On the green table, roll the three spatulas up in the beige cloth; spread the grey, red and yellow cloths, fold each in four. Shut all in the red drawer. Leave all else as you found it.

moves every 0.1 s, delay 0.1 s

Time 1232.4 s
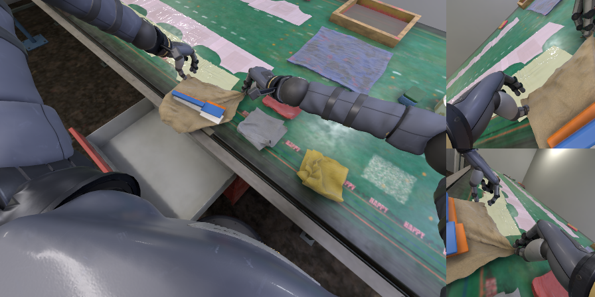C562 R520620375469590529476463590000t513539625i525548625m502546625r490543556l478542551e599568286 L467620396504600504438506421030t515475624i523430626m506431625r490460566l478461560e418516332 E522562

L500505500
hold
hold
hold
L499501499t500496500i501506500m500505500
L499501498
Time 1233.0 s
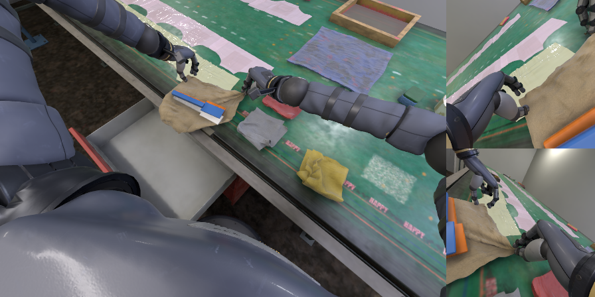C562 R520620375469590529476463590000t513539625i525548625m502546625r490543556l478542551e599568286 L468622397504600504441506420030t515475624i523430626m506431625r490460566l478461560e418517333 E522562

L498502497t500496500i500506500m500505500
L498502497t500496500i500506500m500505500
L498502497t500496500i500506500m500505500
L498502497i500506500m500505500
L498502497500501501500t501497501i500507500m500505500
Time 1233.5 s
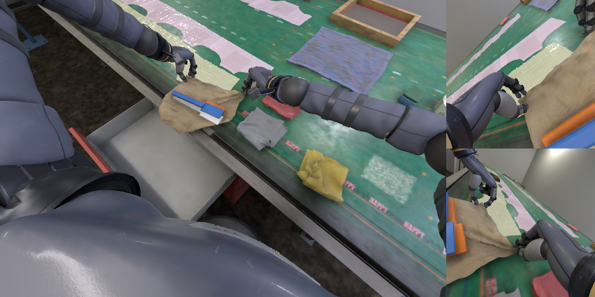C562 R520620375469590529476463590000t513539625i525548625m502546625r490543556l478542551e599568286 L467622395504600504441506420015t514469624i524440626m506439626r490460566l478461560e416517332 E522562

L497502497t501497501i500507500m500505500
L497502497t501497500i500507499m500506499
L498502497t500496500i499507499m500506500
L499502498t500496500i499506499m500505500
Lm500505500
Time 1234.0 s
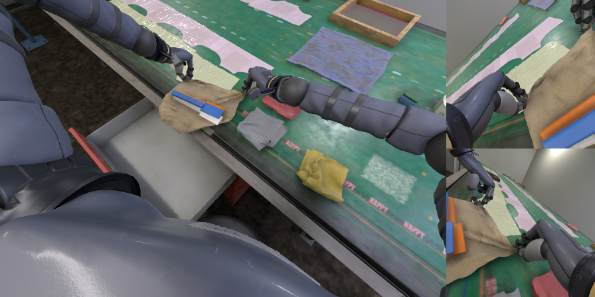C562 R520620375469590529476463590000t513539625i525548625m502546625r490543556l478542551e599568286 L466622394503600505440505420000t515462624i524449626m506447625r490460566l478461560e415517331 E522562

Lt500495500m500505499
Lt501498499i499503499m500502499
Lt501490497i498507498m499506497r500500499l500500499
Lt502482494i496511496m499510495r500500497l501500497
Lt503477491i495512495m499512494
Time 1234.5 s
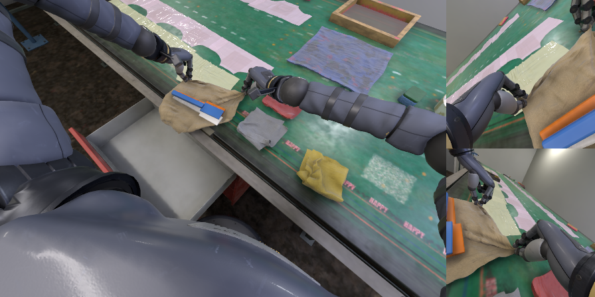C562 R520620375469590529476463590000t513539625i525548625m502546625r490543556l478542551e599568286 L466622394503600505440505420000t514461625i525450626m506450626r490460565l478461559e415517331 E522562

Lr500500497l501499497
Lr500500497l501499497
L499500500i498514494r500500497
L499499500r500500497l500500498
L500496501r500499497l500500498
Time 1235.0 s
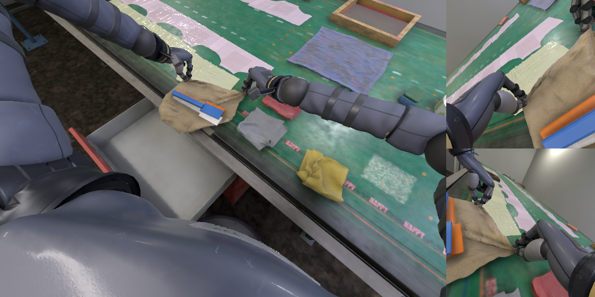C562 R520620375469590529476463590000t513539625i525548625m502546625r490543556l478542551e599568286 L465622394503600504440505420000t515461625i524450626m508450626r490460560l479460554e415517331 E522562

L501493501i496511495l500500498
L501492501r500499498l500499498
L501493501500499500500
L501495501r499499499
L501496501r499499499l500499499
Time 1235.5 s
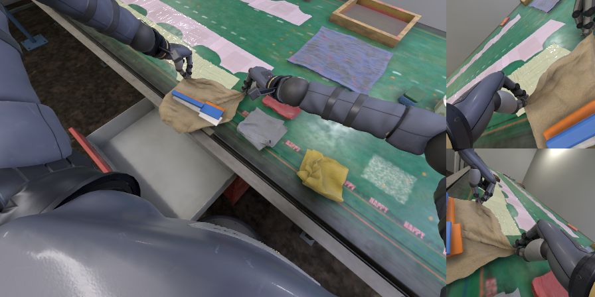C562 R520620375469590529476463590000t513539625i525548625m502546625r490543556l478542551e599568286 L466619394503600504441505420000t515461625i525452625m508450626r490459557l479459552e417514330 E522562

hold
L500499500r500499499
Lr500498499
hold
R501500500
R502500502499501500500 L501499502499500498500
R503501504 L503499505498500497500
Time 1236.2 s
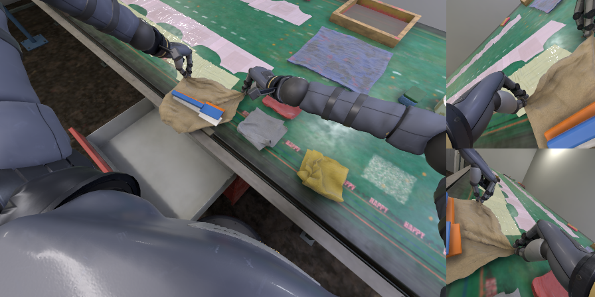C562 R520620375469590529476463590000t513539625i525548625m502546625r490543556l478542551e599568286 L466618394503600504441505420000t515461625i525452625m508450626r490457556l478458551e417513330 E522562

R504502507498501499500 L505500508497501496500
R505502509498502499500 L506501510496501495500
R505501509498502499500 L504500509497500496500
R503501506 L503500507498500497500
hold
